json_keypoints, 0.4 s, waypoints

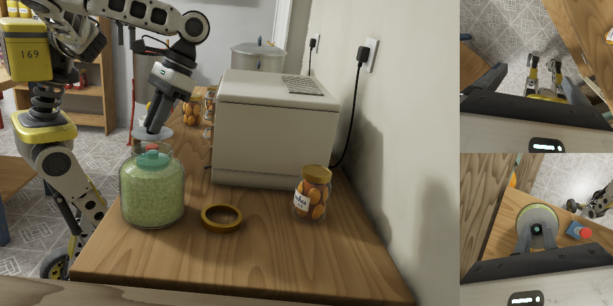R 65 -611 209, -41 3 -91, 6 100 1, 23. L 306 151 262, 0 0 -100, 0 -100 0, 110. Base. Camera -222 -1238 459, 57 72 -41, 80 -59 8
{"right": {"points": [114.3, -614.5, 318.5, 63.6, -631.9, 209.0, 66.3, -589.3, 209.3]}, "left": {"points": [306.0, 151.3, 381.8, 306.2, 86.1, 261.9, 306.0, 216.1, 261.7]}, "base": [0.0, 0.0, 0.000]}

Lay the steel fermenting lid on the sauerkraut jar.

{"right": {"points": [111.2, -622.3, 316.2, 59.3, -627.6, 207.7, 61.1, -607.5, 207.7]}, "left": {"points": [306.0, 151.2, 381.8, 306.1, 86.1, 261.9, 305.9, 216.1, 261.8]}, "base": [-0.1, 0.0, 0.000]}
